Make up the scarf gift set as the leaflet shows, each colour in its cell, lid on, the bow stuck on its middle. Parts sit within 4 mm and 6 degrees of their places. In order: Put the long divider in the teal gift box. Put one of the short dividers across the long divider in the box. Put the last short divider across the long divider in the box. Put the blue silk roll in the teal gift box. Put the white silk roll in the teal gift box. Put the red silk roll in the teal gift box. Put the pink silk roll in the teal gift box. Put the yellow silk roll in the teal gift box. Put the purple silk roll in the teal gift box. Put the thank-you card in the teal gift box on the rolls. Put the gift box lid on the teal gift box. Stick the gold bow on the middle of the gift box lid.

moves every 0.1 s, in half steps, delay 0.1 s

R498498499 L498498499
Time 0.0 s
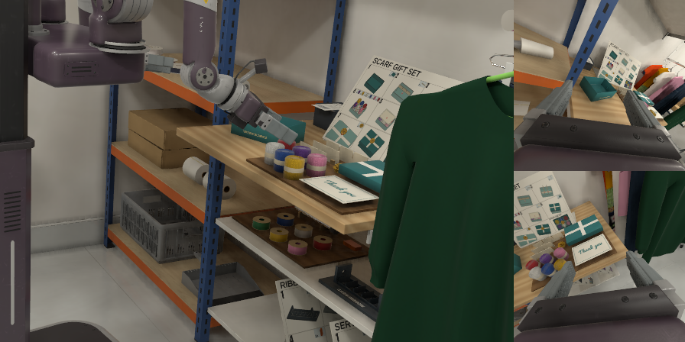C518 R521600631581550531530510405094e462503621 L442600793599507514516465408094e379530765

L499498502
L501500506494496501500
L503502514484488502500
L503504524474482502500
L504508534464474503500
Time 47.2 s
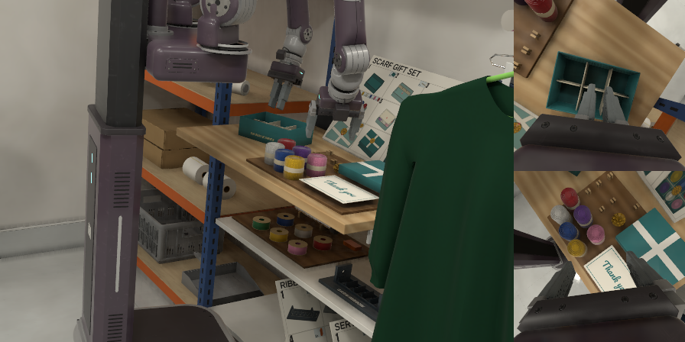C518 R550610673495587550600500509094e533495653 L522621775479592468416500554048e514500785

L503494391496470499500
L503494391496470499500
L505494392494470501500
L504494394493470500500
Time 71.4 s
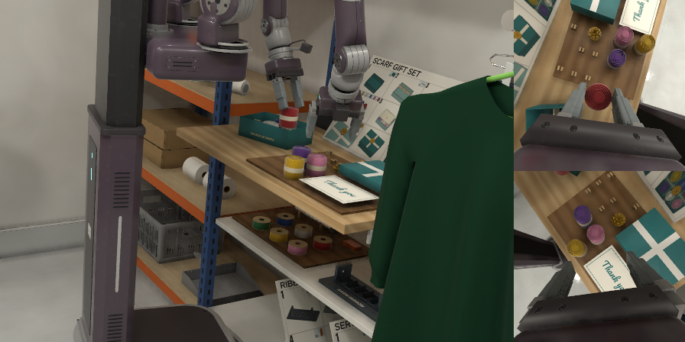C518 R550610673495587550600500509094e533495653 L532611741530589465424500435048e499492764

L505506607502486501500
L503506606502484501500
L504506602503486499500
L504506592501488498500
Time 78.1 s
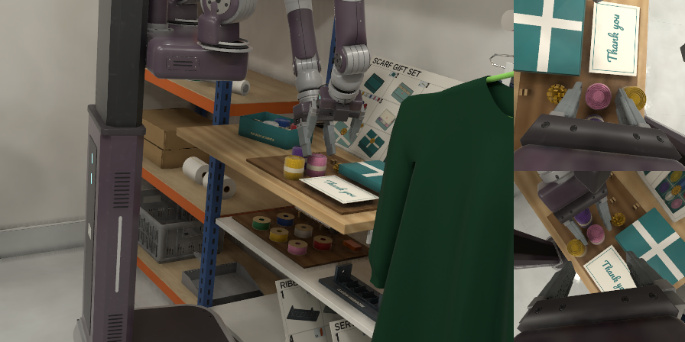C518 R550610673495587550600500509094e533495653 L549630692522588457411500455061e512516730

L497498501
L497498501500500500481
hold
hold
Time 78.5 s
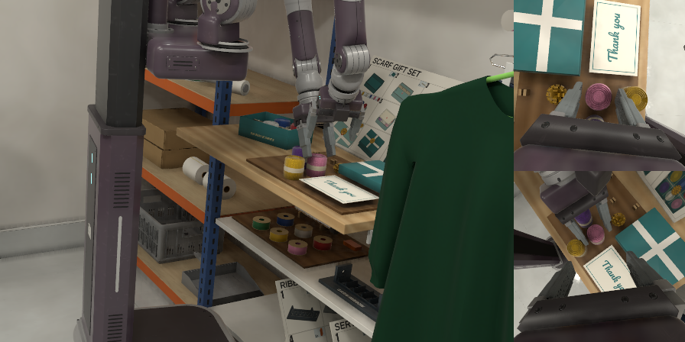C518 R550610673495587550600500509094e533495653 L549630692521588457411500455048e512516730

hold
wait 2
L497480501
L496456502
L496428502
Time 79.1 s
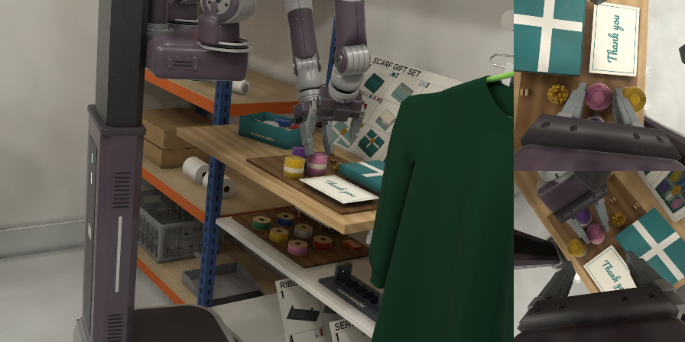C518 R550611673495587550600500509094e533495653 L549626692522588457411500455048e511512731

L494414508500498500500
L489422534500494500500
L480444566500490500500
L473472590499488502500
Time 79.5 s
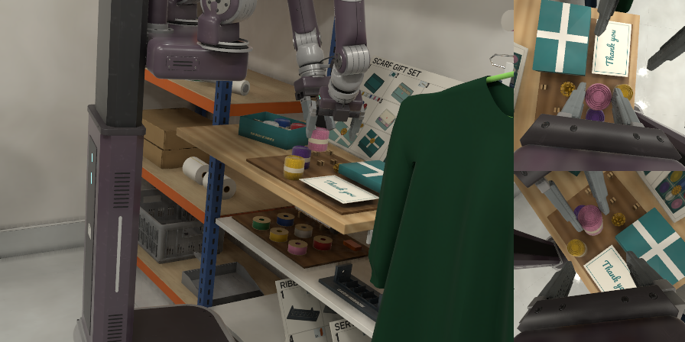C518 R550610673495587550600500509094e533495653 L547611699524588458413501451048e506498737

L472492602502486501500
L472504606502484501500
L471506608502484501500
L471506608500484500500
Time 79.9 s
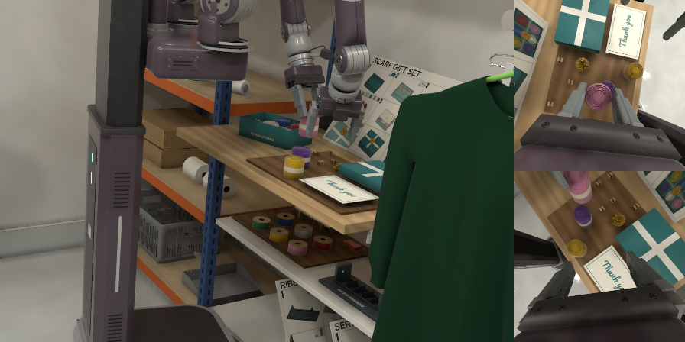C518 R550610673495587550600500509094e533495653 L542611720528588461418500442048e503494749

L469506607502484501500
L471506608502484501500
L471504608502484501500
L471504608502482501500
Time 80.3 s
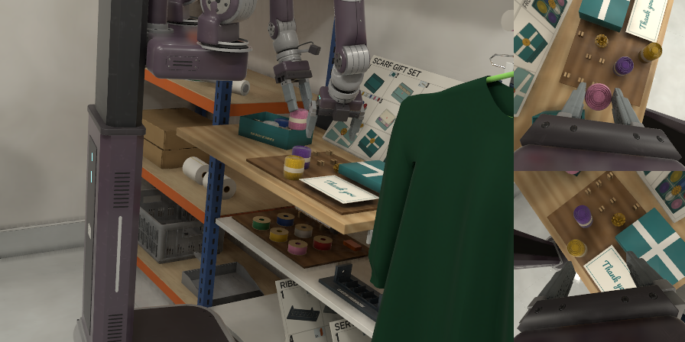C518 R550610673495587550600500509094e533495653 L536612742532588464425500433048e500494764

L472504606503482499500
L470506602501484498500
L472506595500486500500
L480504573502490501500
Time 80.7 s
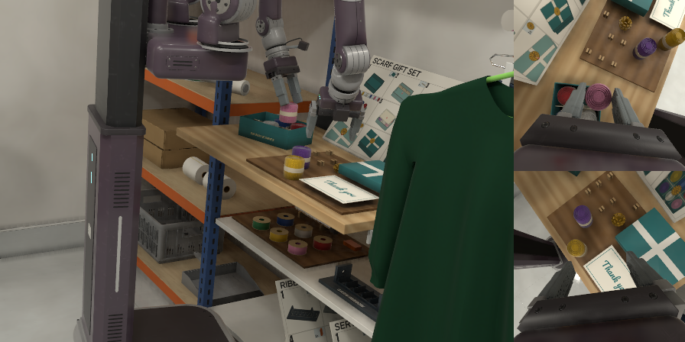C518 R550610673495587550600500509094e533495653 L531613763536587467433500425048e497494778

L485502550502492501500
L489500531
L492500519502496501500
hold
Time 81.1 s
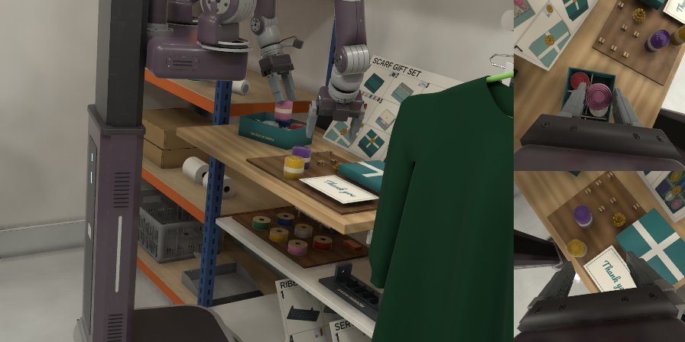C518 R550610673495587550600500509094e533495653 L529613770537588469436500423048e495494783

L498498503
hold
hold
hold
L506500484
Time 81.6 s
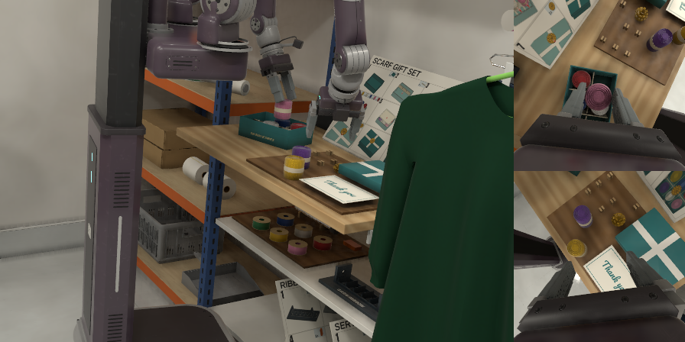C518 R550610673495587550600500509094e533495653 L529613771537588470437500422048e495494783

L514502468
L517514461
L513528466
L506542480
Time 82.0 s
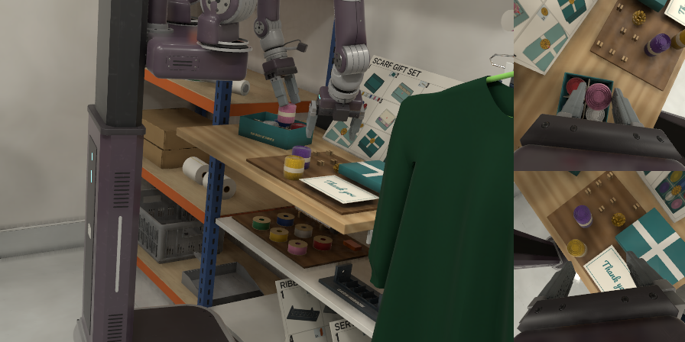C518 R550610673495587550600500509094e533495653 L532617764537588470437500422048e498497778

L501548496
L497544501
L496536502
L496524502
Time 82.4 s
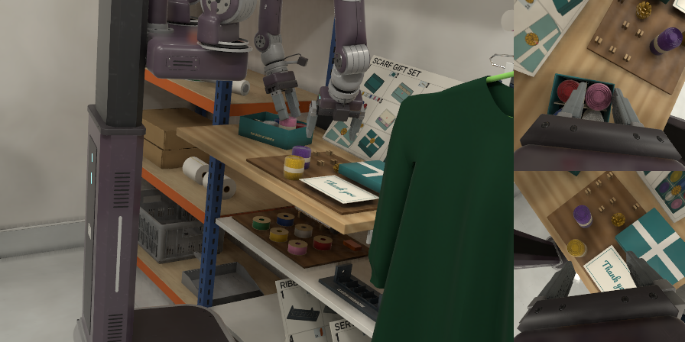C518 R550610673495587550600500509094e533495653 L533627763537588470437500423048e501506778

L496516502
hold
L497502501
hold
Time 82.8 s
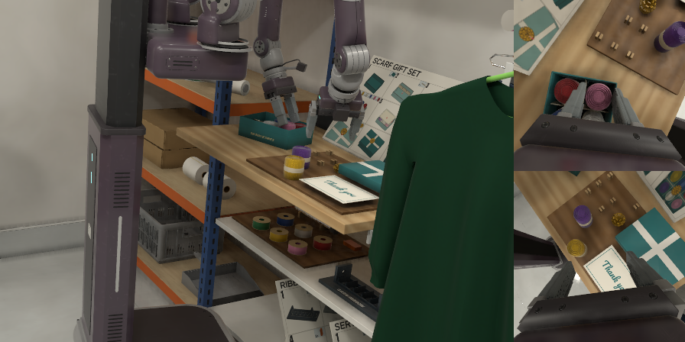C518 R550610673495587550600500509094e533495653 L533628763537588470437500422048e502508778

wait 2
L497498501500500500510
L497498501500500500505
R497498501
hold
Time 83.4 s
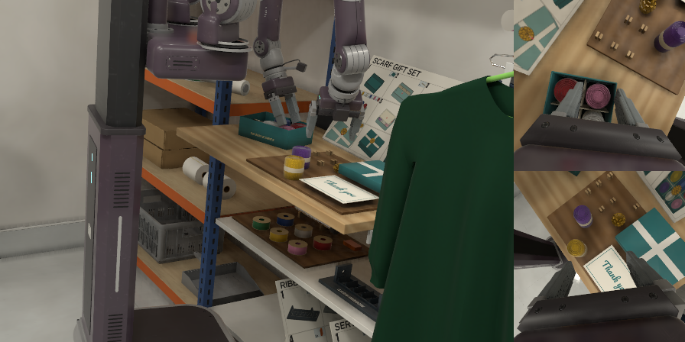C518 R550610673495587550600500509094e533495653 L533628763537588470437500422058e502508778

hold
hold
hold
hold
L497488501
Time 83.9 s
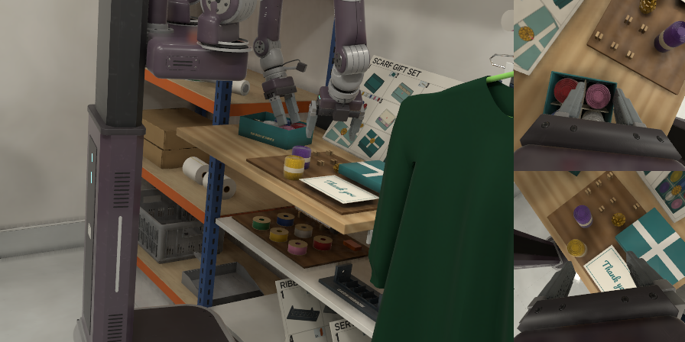C518 R550610673495587550600500509094e533495653 L533628763537588470437500422053e502508778

L497470501
L500460483501504498500
L499460451500510500500
L499470422500514500500
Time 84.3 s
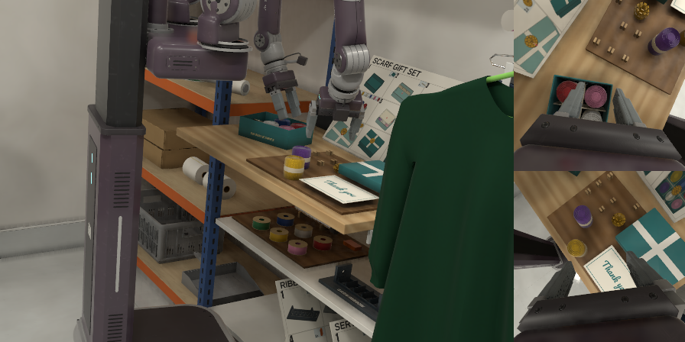C518 R550610673495587550600500509094e533495653 L533621759536588469435501424053e500502774

L500482403498518499500
L499492393497522501508
L497494390497522501500
L496496391498522499500
